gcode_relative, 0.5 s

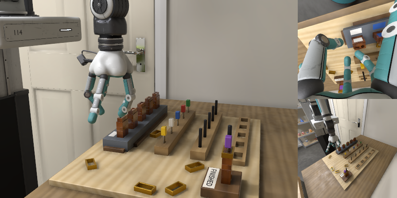R 426 -9 122, -1 0 -100, 87 49 -1, 38, tips 0 -28 146, 111 -36 131, 16 22 146, -16 22 146, -110 -36 132. Base. Camera 853 -639 343, -44 86 -25, 89 46 -1

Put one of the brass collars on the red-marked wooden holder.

G91 G1 X6.0 Y-90.1 Z-47.0 A0.3 B-0.7 C13.8 S38.8
M100 (little) -1.1 0.2 -1.0
